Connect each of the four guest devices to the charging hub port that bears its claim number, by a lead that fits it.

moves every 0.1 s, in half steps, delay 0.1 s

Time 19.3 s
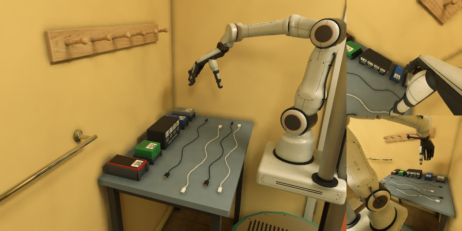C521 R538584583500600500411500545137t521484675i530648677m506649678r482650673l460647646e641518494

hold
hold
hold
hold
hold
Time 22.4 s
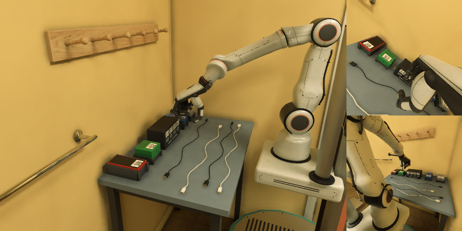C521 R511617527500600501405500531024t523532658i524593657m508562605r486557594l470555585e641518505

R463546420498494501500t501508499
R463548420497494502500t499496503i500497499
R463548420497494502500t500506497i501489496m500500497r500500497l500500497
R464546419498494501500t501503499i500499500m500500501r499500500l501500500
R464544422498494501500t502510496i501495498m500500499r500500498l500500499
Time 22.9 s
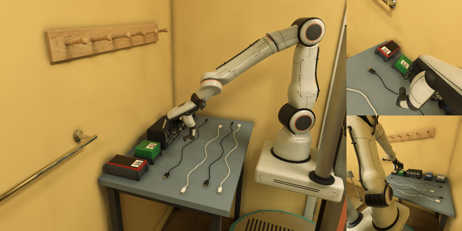C521 R501631504501600501403500526013t524540655i525586655m509561603r486557593l470556583e627517507

R462546423498494501500t500500501i499505502m500501502r500500501l500500502
R464546422498494501500t500499501i499504501r500500501l500500501
R466542428498494501500
R475530446
R484518467498498504500
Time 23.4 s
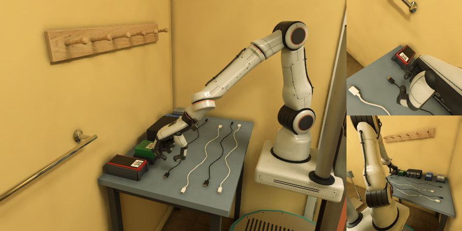C521 R492643482501600501402501520014t524542655i525591656m509562605r486557594l469555585e609520502

R492506486
hold
hold
R502498503
R501500502
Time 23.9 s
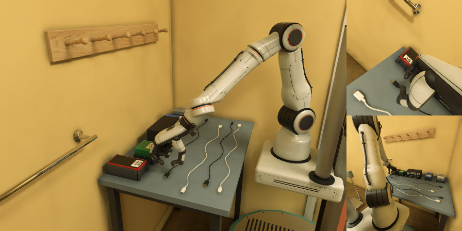C521 R490645479500600500402500520014t524542655i524592656m509562605r486557594l469555585e605521500

R500506497
R499516496
R498530491
R497540487500498500500
R498536491
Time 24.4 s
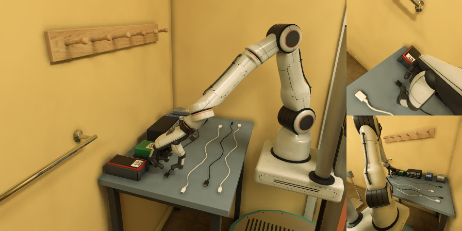C521 R490650477500600501402500520014t524542655i524592656m509562605r486557594l469555585e602522499

R500528497
R503520500
R503514500
hold
R501502502
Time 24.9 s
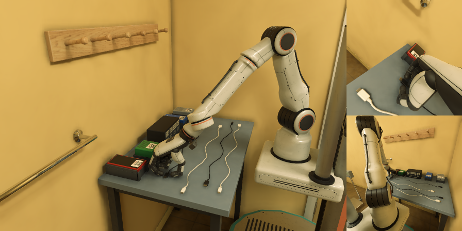C521 R489657476500600500402500519014t524542655i525591656m509562605r486557594l469555585e597524498

hold
Rt500504500i500498501
R503500500t500506500i500496501
hold
Ri501495500
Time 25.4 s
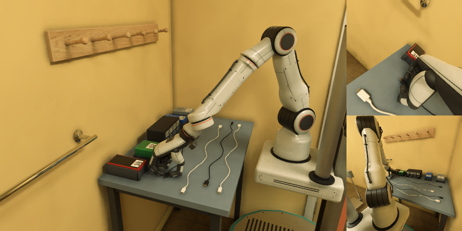C521 R489657476500600500402500519008t524546655i525589656m509562605r486557594l469555585e597524498

Rt500502500i501495500
hold
Rt500502500i500496501
Rt501507496i501492496m500500498r500500498l501500498
Rt502518490i503483490m500500495r500500496l501501496
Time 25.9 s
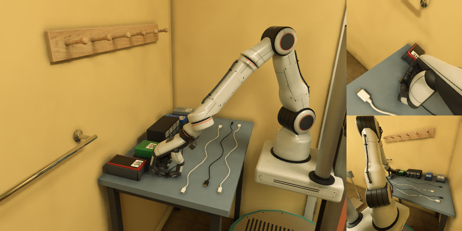C521 R489657476500600500402500519003t524549655i526584657m509562605r486557594l470555585e597524498

Rt504526485i505476485r500500496
Ri505477486m500500495r500500496l501501496
Rt504527486i505476486m500500496r500500496l501501497
Rm500500496r500501496l501501497
Rm500500496r500501496l500501497
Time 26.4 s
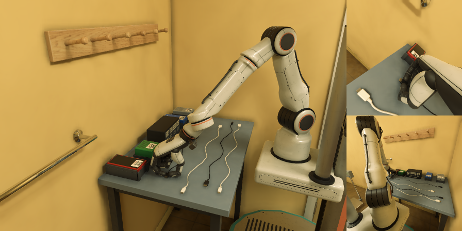C521 R489657476500600500402500519001t525550654i526583655m509562598r486557587l470557579e597524497

Rt504527485m500500496r500501496l500501497
Ri505475485m500500496r500501496l500501497
R501492502m500500496r500501496l500501497
R502480503
R505458509500506500500m500501497r499502498l500501498
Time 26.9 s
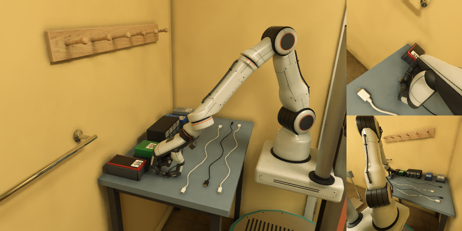C521 R489656476500600501402500519001t525550655i526582656m509562591r486558581l469559574e597524498

R509444521500512500500
R517448540500522500500
R523462558500532500500m500501500r500502499
R526472566500538500500
R527478570502538499500
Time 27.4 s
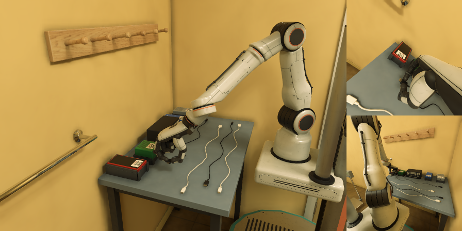C521 R493644487499600500408499538002t525550655i526582656m509564589r486561580l469560572e606520501

R526484569502538499500
R527490570502540499500
R526494569502538499500
R528496567502538499500
R527498570502540499500
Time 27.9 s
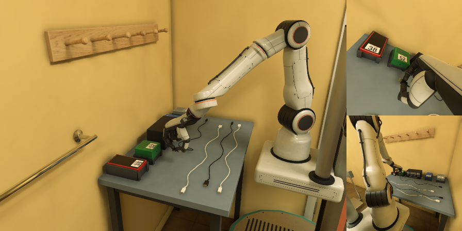C521 R500641505500600499427500568002t525550655i526582656m509564589r486561579l469560572e612519504

R526498569502538499500
R526498569503538500500
R528498567503538500500
R526500569502538499500
R526500569502538499500
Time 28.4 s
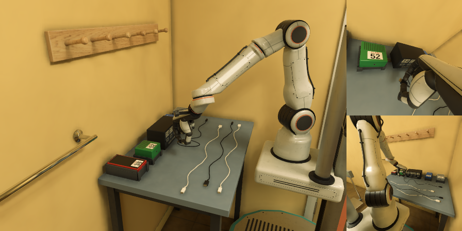C521 R507641524499600499456500590002t525550655i526582656m509564589r486561579l469560572e612519505

R526500569503538498500
R526500569503540498500
R526502569502540499500
R526502569503538500500
R526504569503538500500
